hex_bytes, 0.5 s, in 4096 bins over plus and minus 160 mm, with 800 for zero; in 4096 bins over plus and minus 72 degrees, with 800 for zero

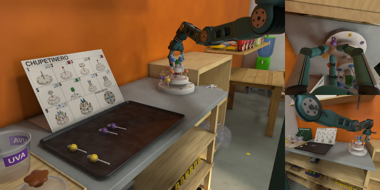R 198 285 1408, -11 99 -4, 49 2 -87, 27, tips 0 -22 152, 19 11 152, -19 11 153. Base. Camera 1237, 0 33 94, 100 1 0

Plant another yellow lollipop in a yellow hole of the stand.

2CB83F66D7FA843685CE2800800800800800800800800800800800800
